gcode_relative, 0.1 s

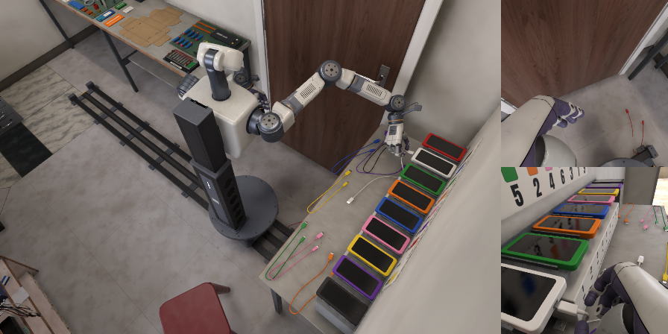R 388 -708 907, -3 -65 -76, -100 4 0, 9, tips 17 30 106, 17 65 108, 6 43 74, -10 40 66, -21 40 59. L 364 64 785, -50 -44 -74, -86 21 46, 96, tips 15 12 123, 21 -106 124, 4 -106 125, -13 -107 122, -28 -104 102. Base. Camera -589 -728 2104, 39 39 -84, 59 -80 -10

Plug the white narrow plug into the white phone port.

T1 G91 G1 X0.0 Y0.0 Z0.0 A0.0 B0.0 C0.0 S9.4
